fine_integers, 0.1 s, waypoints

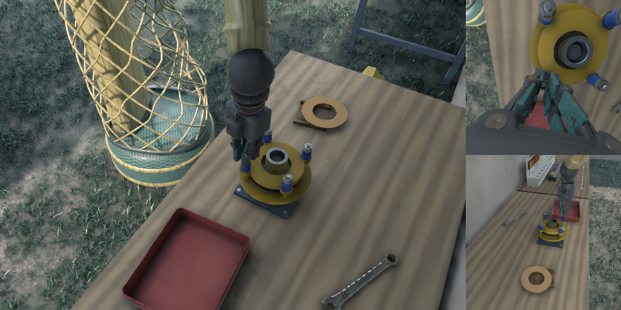R 556 -739 154, 0 0 -100, 82 -57 -1, 13. Camera 627 -1288 815, -12 63 -77, 98 18 0
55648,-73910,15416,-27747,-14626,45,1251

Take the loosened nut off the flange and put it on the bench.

55652,-73936,15837,-25748,-17889,41,0
